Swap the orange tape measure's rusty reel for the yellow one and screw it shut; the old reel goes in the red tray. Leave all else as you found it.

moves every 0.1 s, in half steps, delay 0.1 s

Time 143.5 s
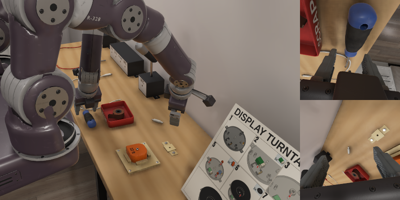C532 R526645473503584555474554420094e487550407 L442677518480588542410500457056e455557495

L483432478
L468428471501500502538
L464422469
L468422471
L477436477500498500500
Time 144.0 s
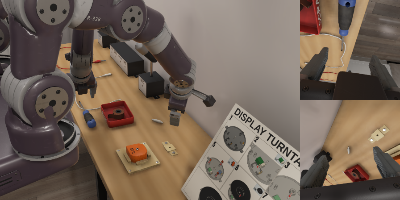C532 R526645473503584555474554420094e487550407 L437659512480588543409500458094e450539488

L484456484
L493478493
hold
hold
hold
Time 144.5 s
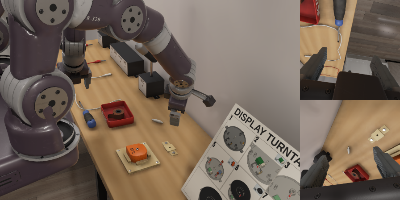C532 R526645473503583555474554420094e487550407 L434649509480588543410501457094e446529484

hold
hold
hold
hold
hold
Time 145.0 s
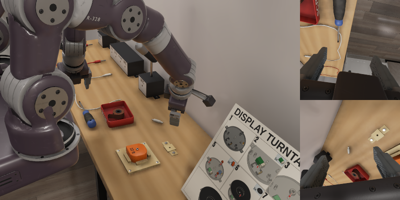C532 R526645473503583555474554420094e487550407 L434649509480588543410500457094e446529484

hold
hold
hold
hold
hold
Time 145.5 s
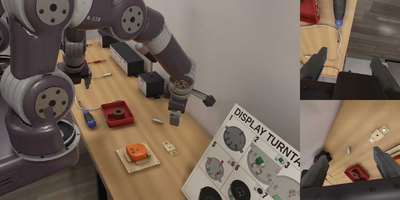C532 R526645473503583555474554420094e487550407 L434649509480588543410500457094e446529484

done
